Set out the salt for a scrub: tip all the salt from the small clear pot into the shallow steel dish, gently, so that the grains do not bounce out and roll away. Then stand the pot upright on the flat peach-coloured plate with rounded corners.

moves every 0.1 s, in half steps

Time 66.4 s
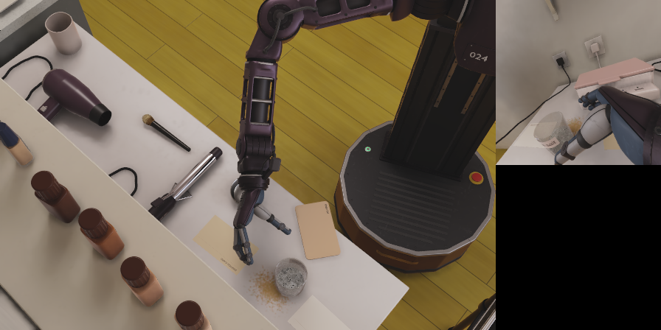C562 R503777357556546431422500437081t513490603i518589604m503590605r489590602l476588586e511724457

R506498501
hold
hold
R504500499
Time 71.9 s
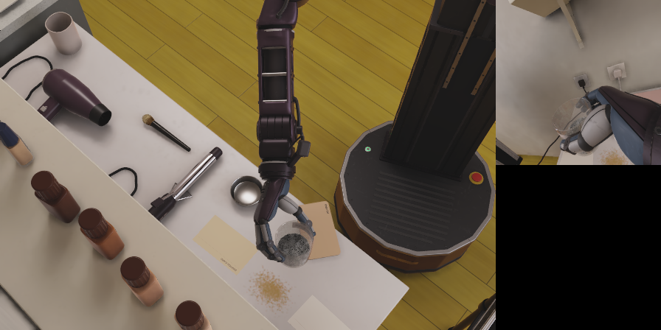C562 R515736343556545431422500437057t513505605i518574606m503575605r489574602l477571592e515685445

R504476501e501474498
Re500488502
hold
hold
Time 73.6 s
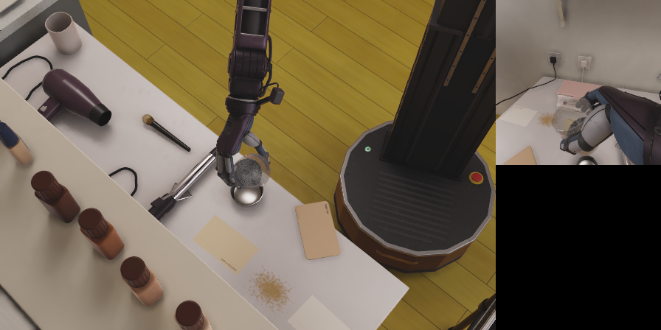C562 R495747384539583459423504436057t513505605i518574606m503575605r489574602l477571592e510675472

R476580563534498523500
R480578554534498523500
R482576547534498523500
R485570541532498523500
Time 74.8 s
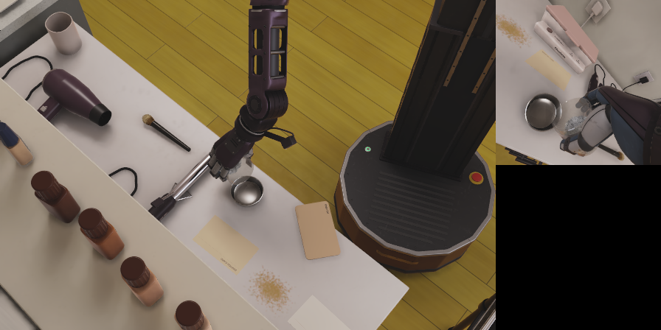C562 R486778402498599517422510438057t513505605i518574606m503575605r489574602l477571592e513686459

R502498501502498501500
hold
hold
hold
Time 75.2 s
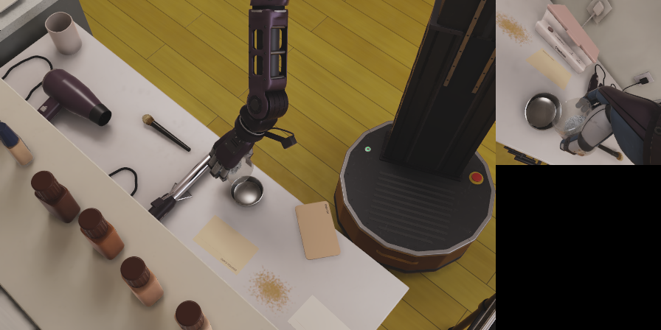C562 R486778402498598518423510437057t513505605i518574606m503575605r489574602l477571592e513686459

hold
hold
hold
hold
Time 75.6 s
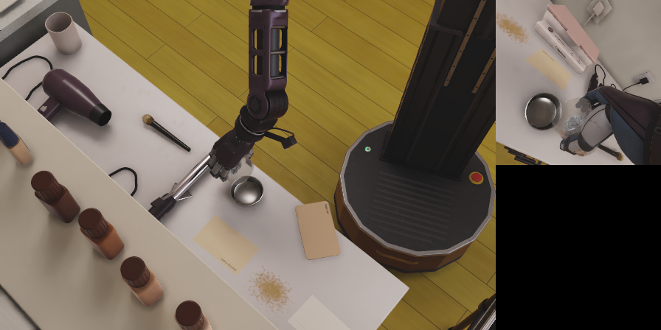C562 R486778402498598518423510437057t513505605i518574606m503575605r489574602l477571592e513686459

hold
hold
hold
hold
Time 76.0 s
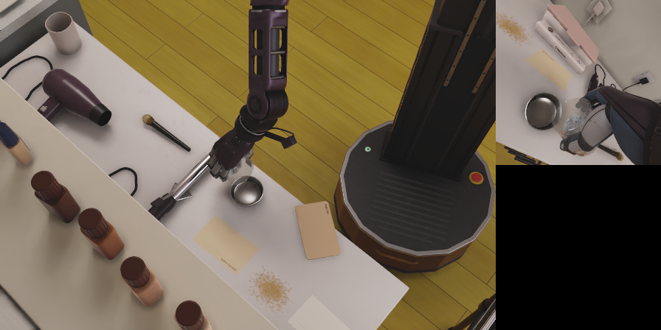C562 R486778402498598518423510437057t513505605i518574606m503575605r489574602l477571592e513686459

hold
hold
hold
hold
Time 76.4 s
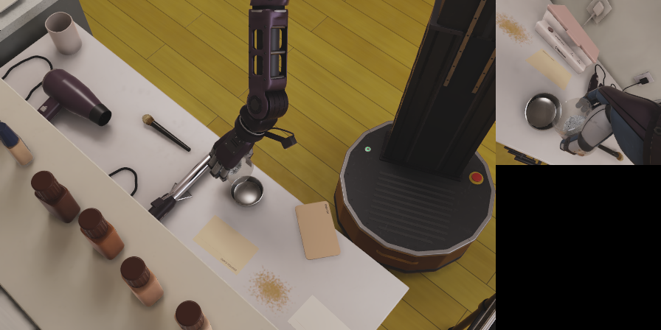C562 R486778402498598518423510437057t513505605i518574606m503575605r489574602l477571592e513686459

hold
hold
hold
hold
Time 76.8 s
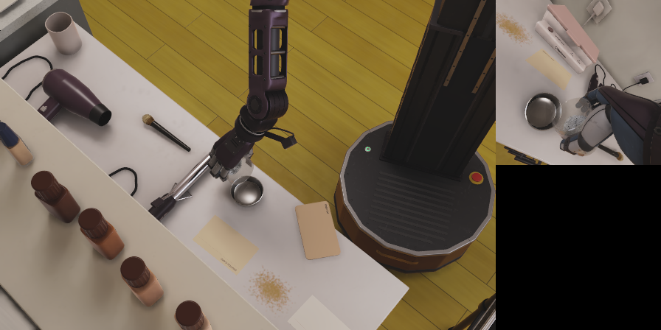C562 R486778402498598518423510437057t513505605i518574606m503575605r489574602l477571592e513686459

hold
hold
hold
hold
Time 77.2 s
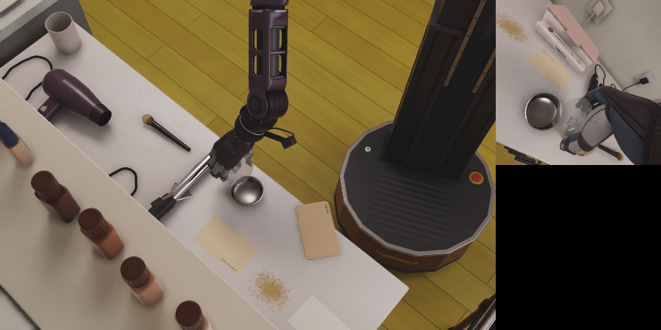C562 R486778402498598518423510437057t513505605i518574606m503575605r489574602l477571592e513686459

hold
hold
R502498500503500503500
R503500497507498504500
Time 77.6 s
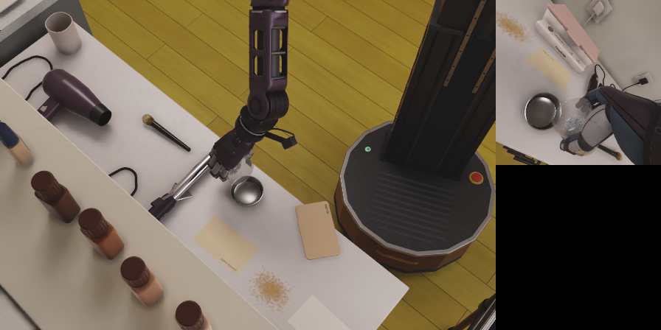C562 R486778402498598518423510437057t513505605i518574606m503575605r489574602l477571592e513687459

R505502495514496507500
R504504493521496511500
R504506493526494514500e512506454
R504508493526494514500
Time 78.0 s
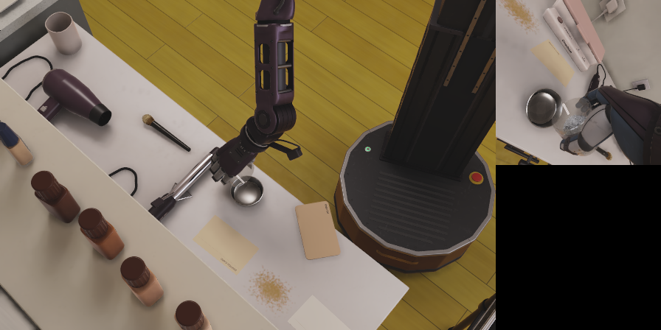C562 R487779401488594533424513436057t513505605i518574606m503575605r489574602l477571592e515688452

R504506491526494514500i499491500r501497500
R506506492526494514500
R506506492526494514500
R506504492522494513500
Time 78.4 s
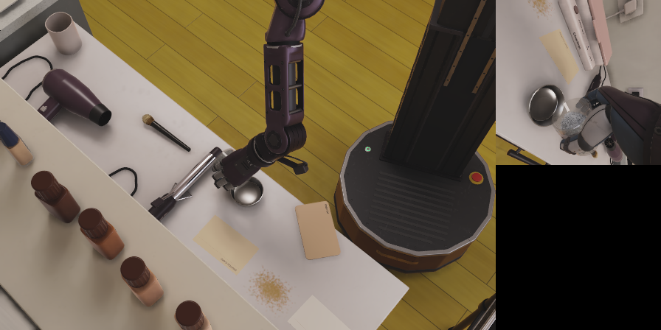C562 R487781400478584549425518436057t513505605i517574606m503575605r490574602l477571592e519691443

R507502494517496510500
R505500495514496509500
R505498497512496509500
R505498497512496507500
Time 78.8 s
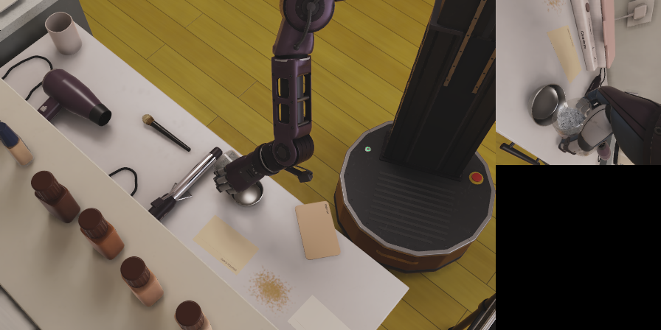C562 R487781399471578556426519436057t513505605i517574606m503575605r490574602l477571592e522693437

R505498497510498506500
R505498497510498506500
R505498497510498506500
R506498499510498506500
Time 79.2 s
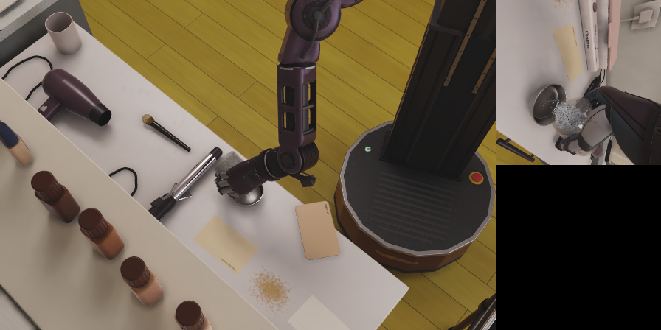C562 R488781398467572561426521436057t513505605i517574606m503575605r490574602l477571592e525695434

R506498499508498508500
R505498497508496508500
R505498497510496506500
R505496497510498506500
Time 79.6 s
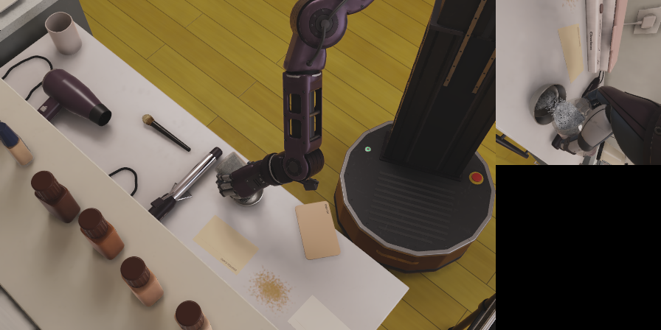C562 R488781398462566565427521435057t513505605i517574606m503575605r490574602l477571592e527696431

R506496499510498506500
R506496499510498506500
R506496499508498508500
R505496497508498508500
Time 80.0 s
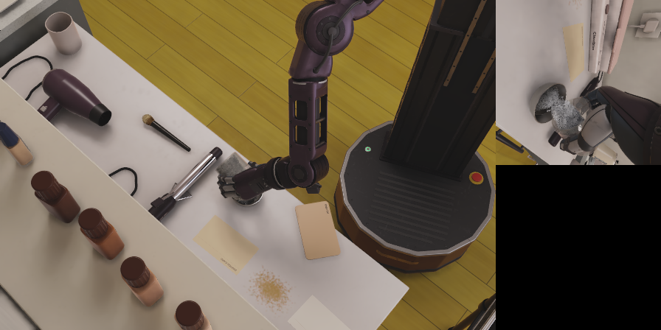C562 R489780397459560568426522436057t513505605i517574606m503575605r490574602l477571592e530698429

R505494497510498508500
R505494497510498506500
R505494497508498506500
R506494499508498506500
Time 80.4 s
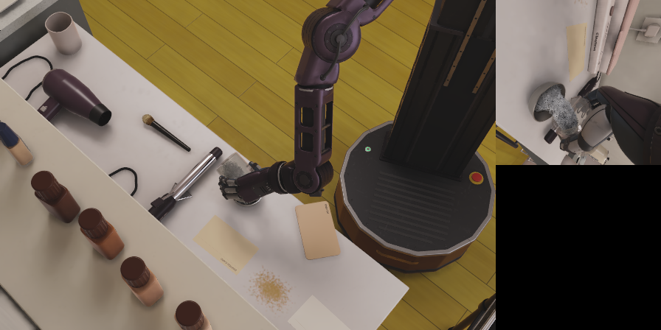C562 R489779397454553572426522436057t513505605i517574606m503575605r490574602l477571592e533699426

R506492499508498508500
R506492499510498508500
R505494497510498508500
R506494499508498508500
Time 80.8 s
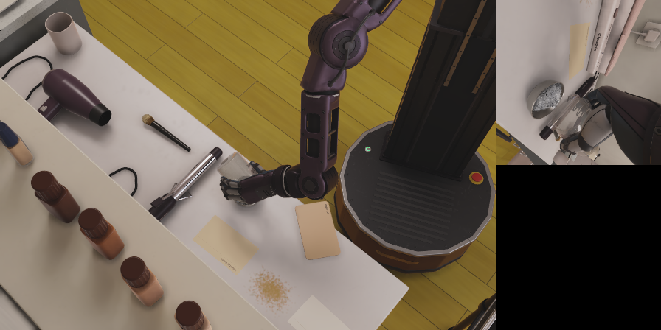C562 R490778396451545574426523437057t513505605i517574606m503575605r490574602l477571592e536701424

R506494499508498506500
R506492499508498506500
R506492499508498506500
R504494499505498505500
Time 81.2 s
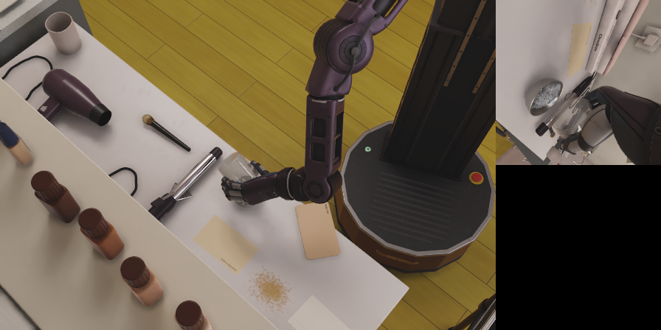C562 R490776396448539576426523437057t513505605i517574606m503575605r490574602l477571592e538702422

R504498499503500503500
R502498501
hold
hold
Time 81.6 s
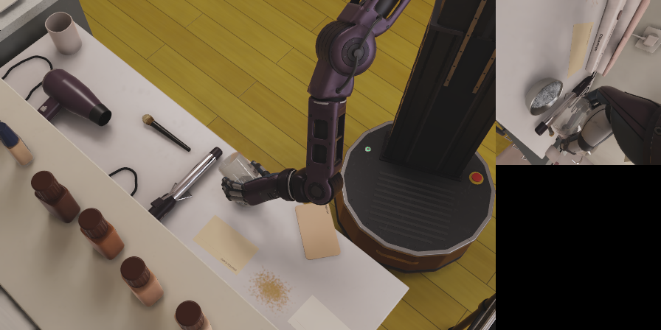C562 R490776396447538576425522437057t513505605i517574606m503575605r490574602l477571592e539703422

hold
hold
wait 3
R502496501497500497500t499516499m501495500r500498500
R502496501494502491500
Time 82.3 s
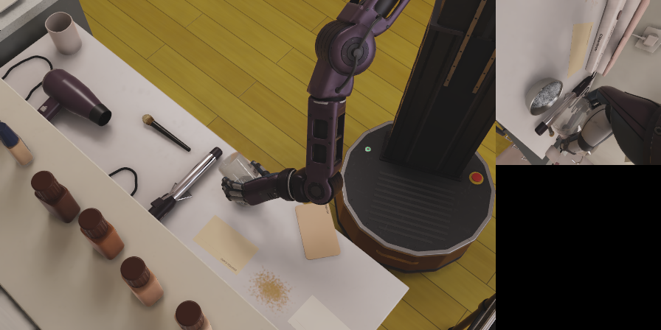C562 R490776396447538576425523437057t513505605i517574606m503575605r490574602l477571592e538702422

R500496502486502485500
R500496502481502480500
R502494501478504474500
R506494499475506471500
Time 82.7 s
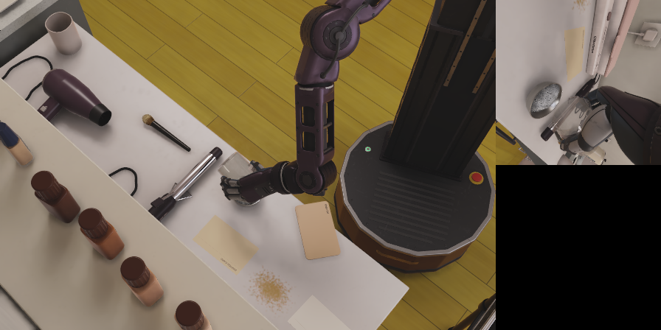C562 R490776395456554571428526436057t512505605i517574606m504575605r490574602l477571592e531696426

R509492496473504471500
R513492495473504471500
R515492494473504471500
R517494494475504471500
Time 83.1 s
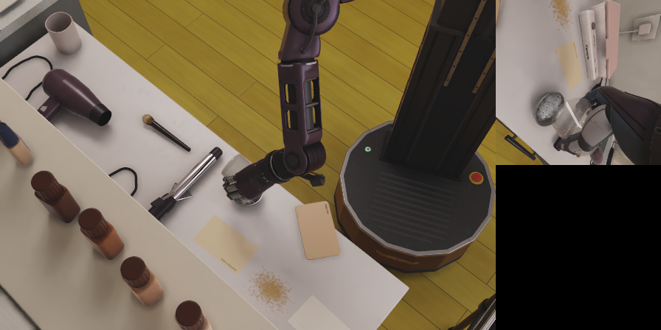C562 R493776394472575560431528433057t512505605i517574606m504575605r490574602l477571592e523690434

R519494492473504471500
R522492489473506471500
R524492488473506471500
R528494487473504471500
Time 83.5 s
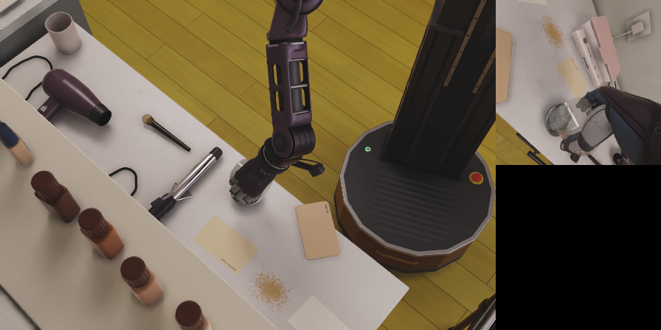C562 R497775391488588546435528430057t512505605i517574606m504575605r490574602l477571592e518687442

R528496487471504474500
R530494487471506474500
R532494486471506474500
R533496484471504472500
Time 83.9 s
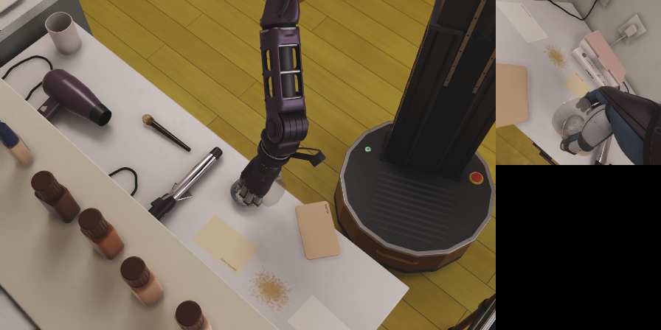C562 R504774387510596525438526426057t512505605i517574606m504575605r490574602l477571592e515686449

R531496484471504474500
R532496486471506474500
R533496484469506474500
R534498486470506476500
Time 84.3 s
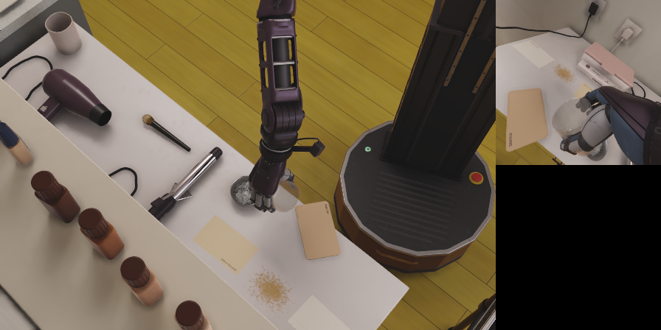C562 R511774383530595504440522423057t512505605i517574606m504575605r490574602l477571592e514687454

R535498484470506476500t501516499i501491500m499494500r500498500
R533498484470506476500
R531498484468506477500
R532500486468506477500
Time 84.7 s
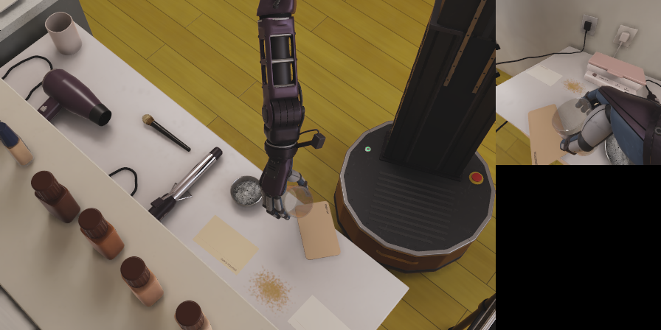C562 R517773379544589485440516422057t513505605i518574606m503575606r490574602l477571592e515690458

R532500488468506477500
R532500488468506477500
R530502489468506477500
R530504487468504477500e510518481
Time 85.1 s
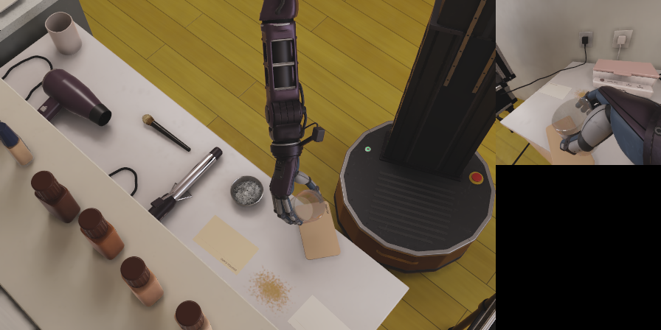C562 R524773375558572461438507422057t513505605i518574606m503575606r490574602l477571592e516694458

R532510486468504479500e516530480
R532518486469506481500e524544480
R526540490478504487500
R519560492488502493500
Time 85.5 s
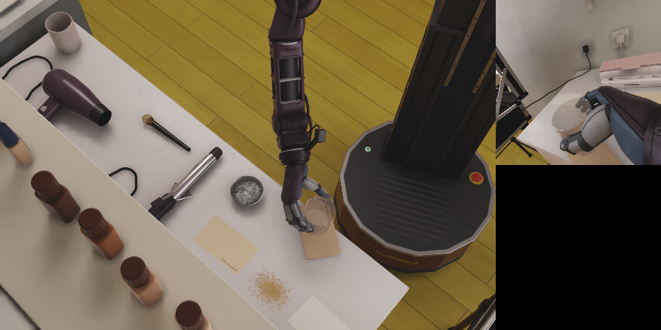C562 R530777372565553446436500423057t513505605i518574606m503575606r490574602l477571592e521703453

R511552495
R506534499
R502516501
hold
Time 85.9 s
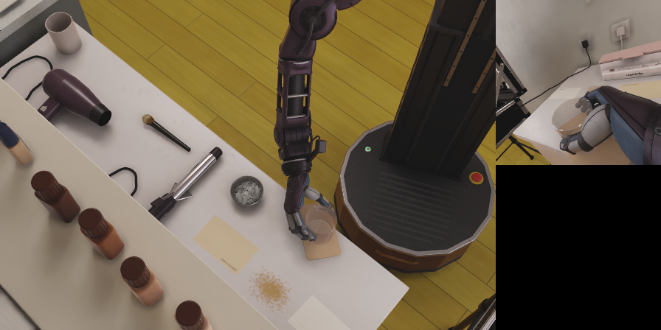C562 R531785371566551445436499423057t513505605i518574606m503575606r490574602l477571592e527710449

hold
hold
Rt500512500i499493500m500496500
R500498502t500504500i500498500m500499500r500499500
Rt500499500i500501500m500501500r500501500l500501500
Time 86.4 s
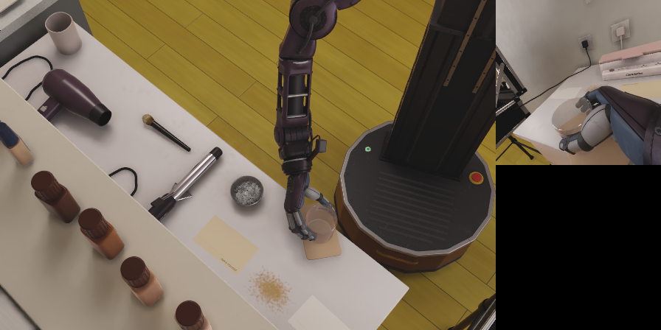C562 R531785372566551445436499423059t514504605i518575605m503576606r490574602l477572592e527710449

Rt500497500i500503500m500503500r500504500l500502500
R500496500t500495500i500505500m500505500r500506500l500505499
R500494500t499485498i500511499m500514499r500514500l500515494
R499490502t499487498m500512499r500512500l500513495
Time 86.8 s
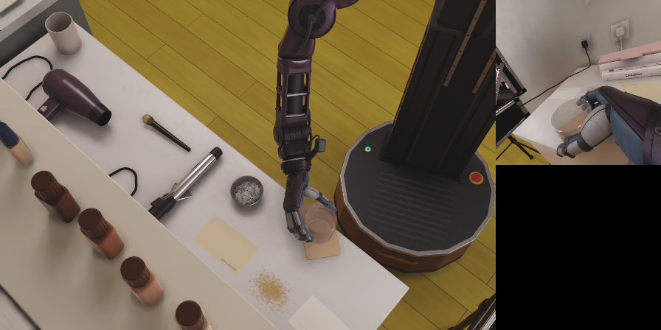C562 R531785372566551445436499423077t513494604i518583605m503585606r490584603l477581589e526709449

R497484505t499491499r500509500l499510495
R490472511i499504500
R483458516
R476440522
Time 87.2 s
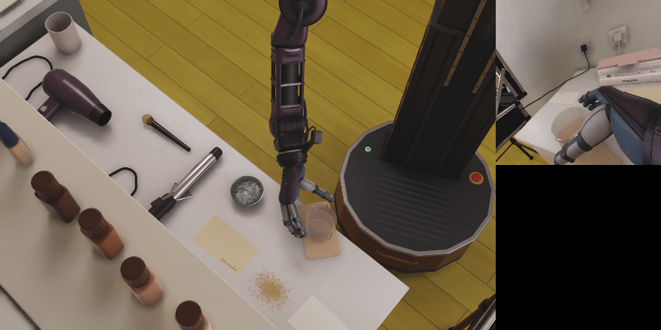C562 R528778374565552445436499423081t513489603i518589604m503590605r489590603l477585587e522705453

R471428527
R470428528
R473436525
R483452516
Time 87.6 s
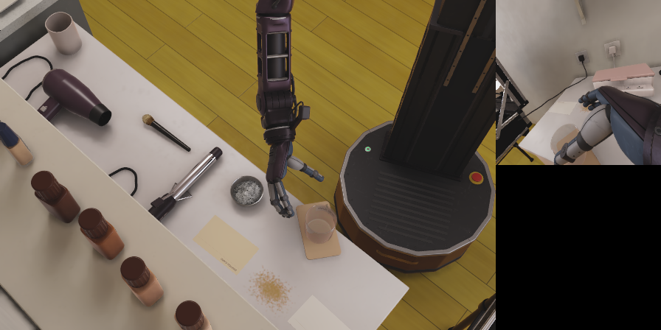C562 R522764379565552445436499423081t513489603i517589604m503590605r489590603l477585587e515693462

R492470510
R497486505
hold
hold
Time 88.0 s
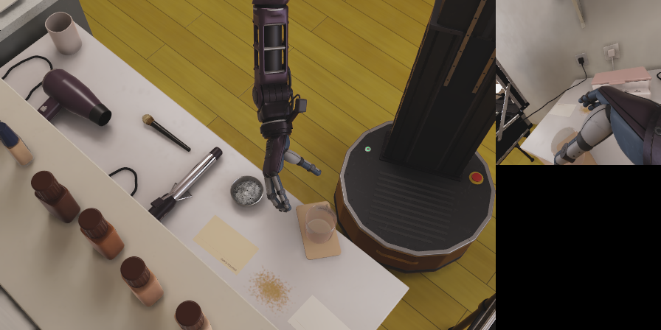C562 R520762380566551445436499423081t513489603i517589604m503590605r489590603l477586587e514690464

hold
hold
hold
R504500499
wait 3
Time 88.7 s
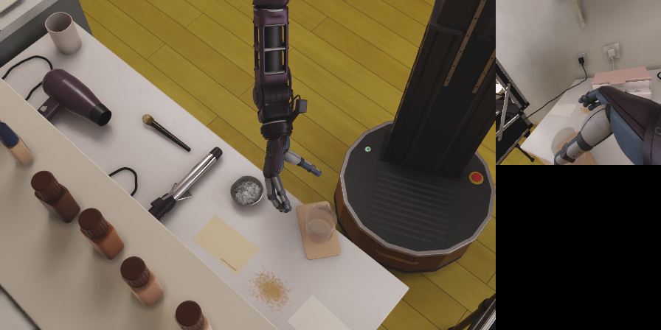C562 R521762380566551445436499423081t513489603i517589604m503590605r489590603l477586587e514690464

hold
hold
hold
hold
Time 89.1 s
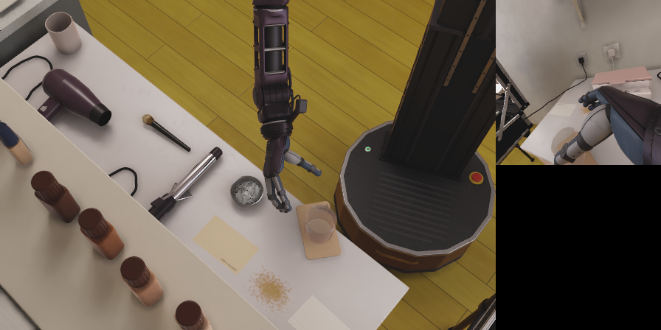C562 R521762380566551445436499423081t513489603i517589604m503590605r489590603l476586587e514690464

hold
hold
hold
hold
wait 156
done
